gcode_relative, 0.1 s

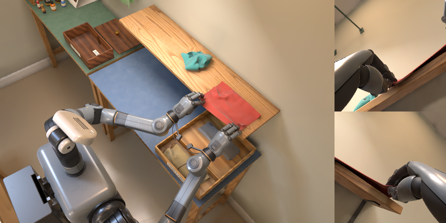R 678 -120 1205, 96 6 -28, 28 2 96, 0, tips 17 58 118, 25 67 124, 6 69 124, -14 63 120. L 660 73 1206, 96 1 -28, -28 0 -96, 0, tips 12 -50 120, 24 -49 124, 6 -65 123, -13 -54 121. Base. Camera 42 -456 2259, 36 44 -82, 82 -57 5

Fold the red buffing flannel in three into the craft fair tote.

T1 G91 G1 X-2.1 Y-0.3 Z6.6 A0.1 B0.5 C0.3 S0.0
T2 G91 G1 X-1.8 Y-0.1 Z6.4 A0.1 B0.6 C0.0 S0.0
